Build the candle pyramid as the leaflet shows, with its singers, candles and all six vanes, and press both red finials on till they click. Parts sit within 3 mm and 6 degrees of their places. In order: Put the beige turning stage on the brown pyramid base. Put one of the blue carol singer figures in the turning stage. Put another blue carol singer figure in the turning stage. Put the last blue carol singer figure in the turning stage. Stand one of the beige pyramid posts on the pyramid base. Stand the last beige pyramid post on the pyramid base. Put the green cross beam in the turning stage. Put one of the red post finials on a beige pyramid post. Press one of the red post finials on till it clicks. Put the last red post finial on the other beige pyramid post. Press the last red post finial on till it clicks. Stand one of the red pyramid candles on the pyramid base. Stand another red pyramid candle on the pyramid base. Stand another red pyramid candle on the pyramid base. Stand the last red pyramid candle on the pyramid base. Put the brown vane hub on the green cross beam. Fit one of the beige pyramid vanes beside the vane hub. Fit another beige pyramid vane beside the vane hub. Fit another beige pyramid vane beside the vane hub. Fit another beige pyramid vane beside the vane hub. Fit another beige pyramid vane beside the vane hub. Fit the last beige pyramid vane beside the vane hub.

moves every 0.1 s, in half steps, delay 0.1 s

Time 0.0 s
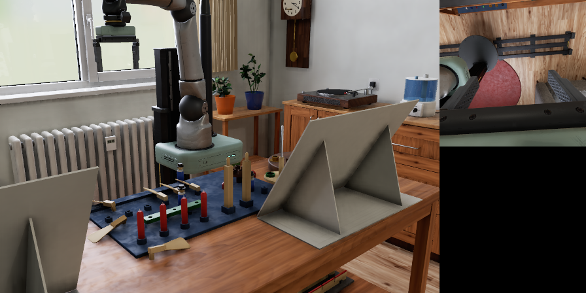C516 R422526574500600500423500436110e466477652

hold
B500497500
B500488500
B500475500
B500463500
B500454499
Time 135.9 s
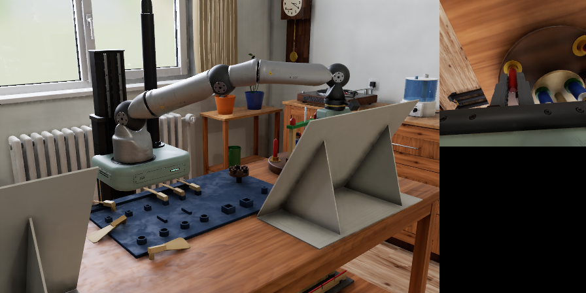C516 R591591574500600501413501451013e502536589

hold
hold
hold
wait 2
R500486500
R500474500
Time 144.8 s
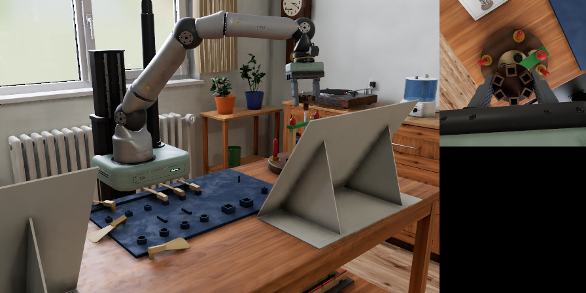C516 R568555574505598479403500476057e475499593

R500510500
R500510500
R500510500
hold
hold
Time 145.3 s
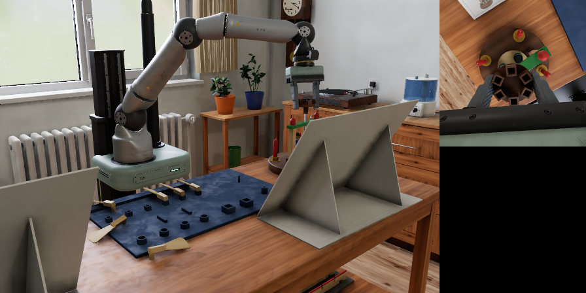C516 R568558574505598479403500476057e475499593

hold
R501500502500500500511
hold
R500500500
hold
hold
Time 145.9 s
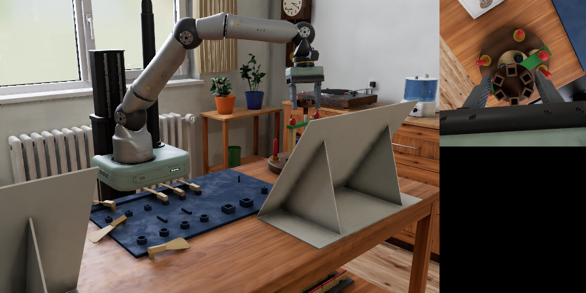C516 R568558574505598479403500476068e475499593

hold
R499488503
R499476504
R498468507
R498468507
R496466506
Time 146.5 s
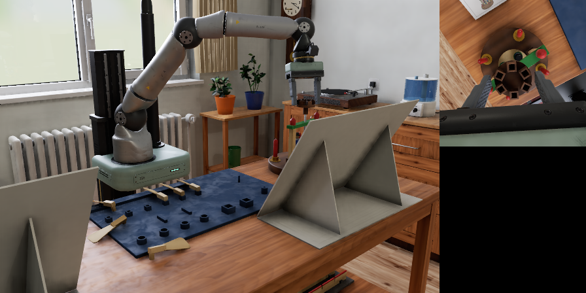C516 R568552575505598479403500476068e475498594

R490470501
R470478487500498500500e471482491
R448486472500494500500
R421494451503492501500
R402500439503490501500
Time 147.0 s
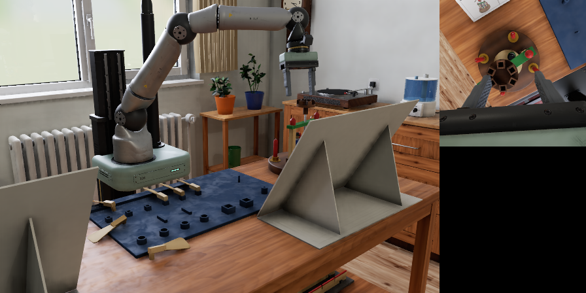C516 R556546569506598479404500472068e463491593

R393508431504488499500
R392514434504488501495
R394518433503486501500
R394522433503486501486
R394524433504486501500
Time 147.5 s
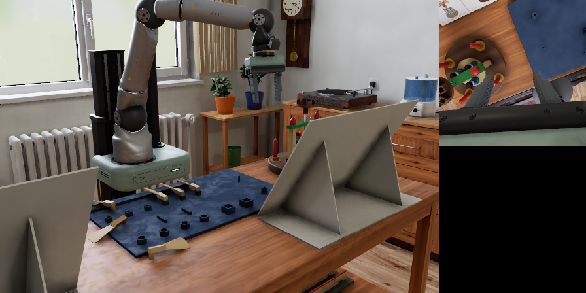C516 R529550552509598483408501461054e439481597

R395528431504484501491
R395530431502484499500
R396532433502484499491
R397534435504484501500
R398536434504484501491
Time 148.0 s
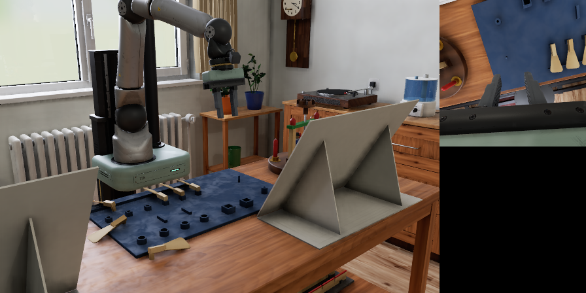C516 R497559532512599488416504446036e429478601

R398538434502482499500
R398540434502482499500
R398542434502484499500
R400544433502484499500e475508458
R401546435501486497500
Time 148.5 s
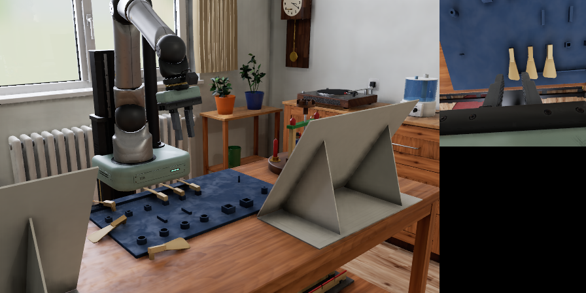C516 R469571513515599493426506433027e423479593

R401548435501486497500
R404550436502486499500
R404552436500488500500
R404556436500488500500
R412554442499490498500
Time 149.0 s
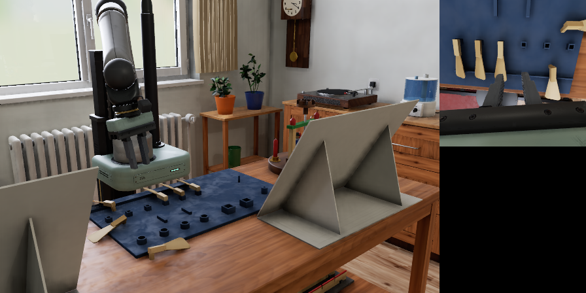C516 R444584497517598496434508425027e414486576

R431544454499494498500
R456532471500496500500
R482528485
R498526494
R503516501
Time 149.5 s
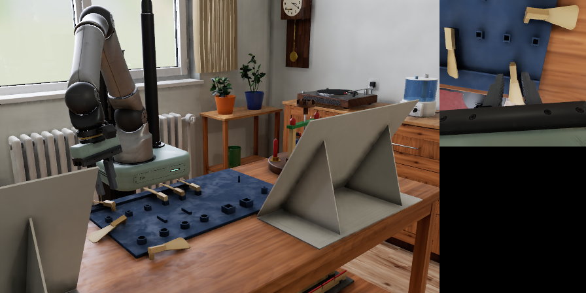C516 R431595488518598497438509422027e409491567

hold
hold
hold
R502510499
R504520501499502503500
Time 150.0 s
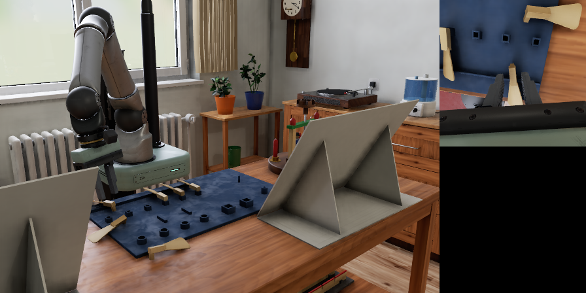C516 R431597488518598497438509422027e409492567

R504524501
R504520499
R502514499
R502508499
hold
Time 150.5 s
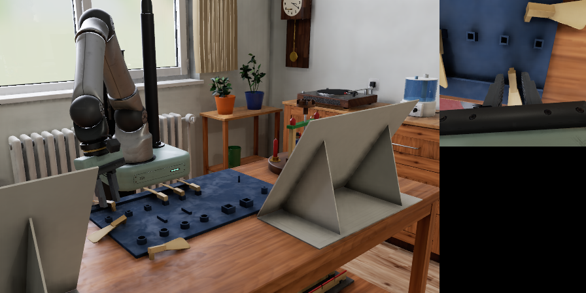C516 R432601488517599497437508423027e410493565

hold
R500500500498500501473
hold
hold
hold
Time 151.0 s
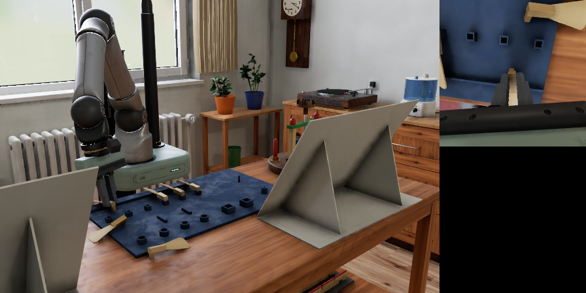C516 R432601488516599496437507423011e410493565

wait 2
R500488500
R503476503
R515472512500496500500
R533474520500492500500
R559468536499486503500
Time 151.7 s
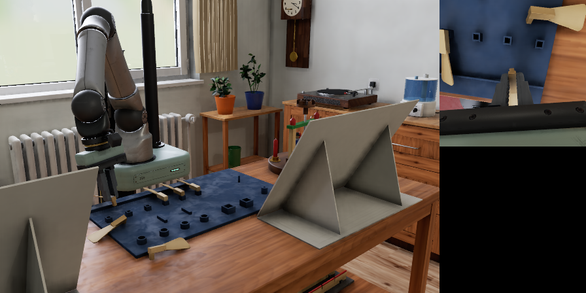C516 R434597490516599496439507421011e412490569

R584462551497480503500
R595458560497476503500
R598458561498472505500
R600456562498468505500
R601456564498468505500
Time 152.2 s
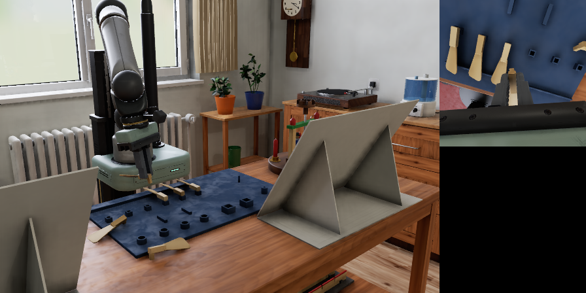C516 R461584507513599497460502408011e421483581

R600456562498466505500e519488531
R600456562498464505500
R598454561499464503500
R598454563499462504500
R598456561498462505500
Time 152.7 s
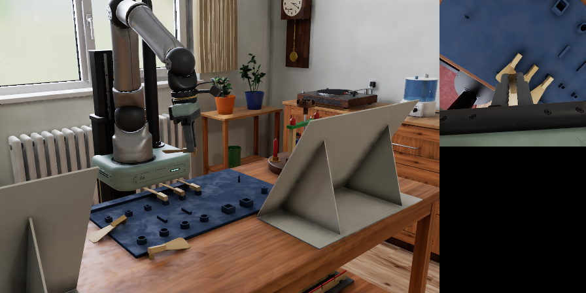C516 R487573522510599498490499400011e427481588

R600456560498462505500
R600456562499462504500
R600456562499462504500
R598456561499464504500
R598456563499464504500
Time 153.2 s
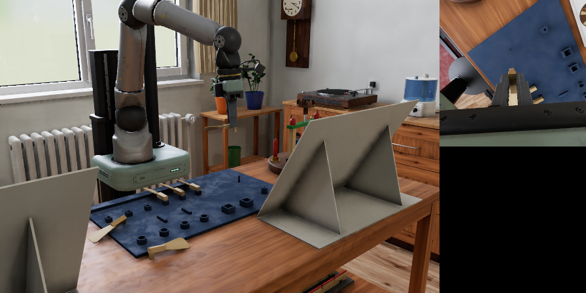C516 R515560540505600499527498404011e437484586

R600458562499464503500
R600458562499466503500
R600458562501468504500
R602460562501470504500
R600464560501474502500
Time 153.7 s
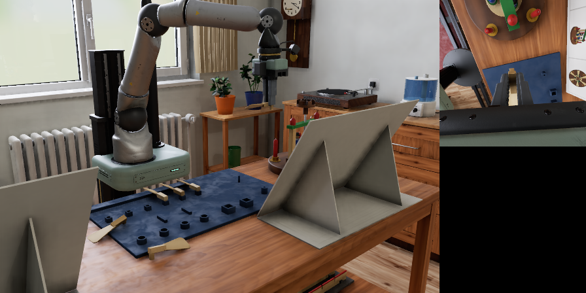C516 R545547559501600500559500420011e457493581

R594468558501478502500
R573478546500484500500
R551492531500490500500
R524506515500494500500
R508520504
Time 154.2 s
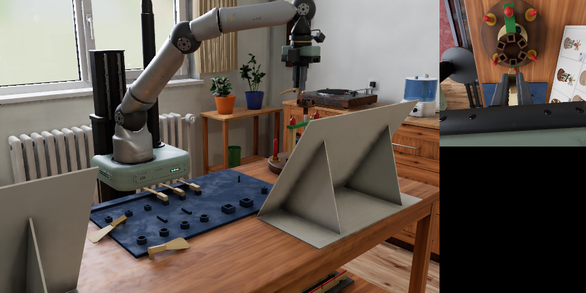C516 R563542570500600501570501428011e476504584

R500516500
hold
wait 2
R499500498
R499504498
R499506498499500498500
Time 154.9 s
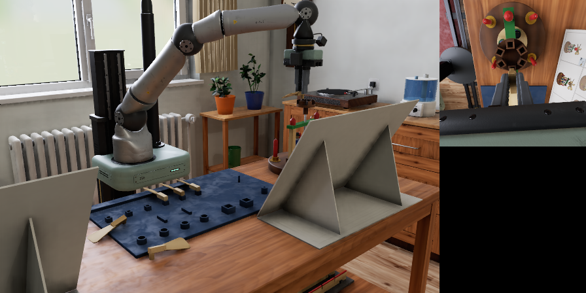C516 R563545569500600501570500429011e475503583

R500506500e495500491
R500506500
R500508500
R500506500
R500506500
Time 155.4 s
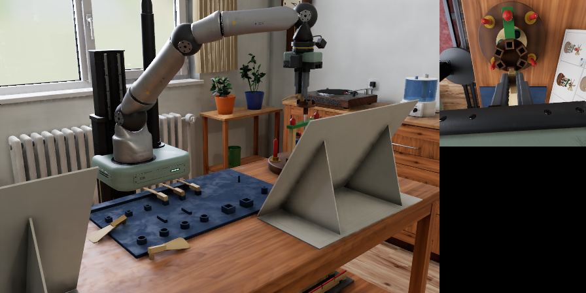C516 R563547569501600500570500429011e474503582

R500508500
R500508500
R500508500
R500508500
R500506500
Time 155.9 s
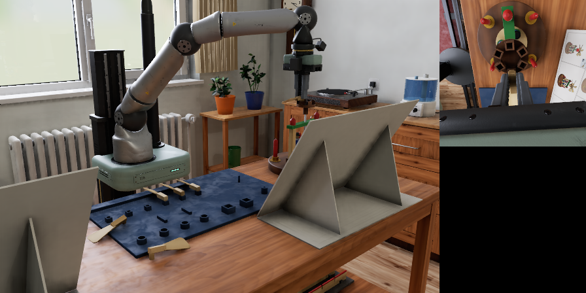C516 R563549569501600500570500429011e474503582

R500504500
hold
hold
hold
R500500500500500500511
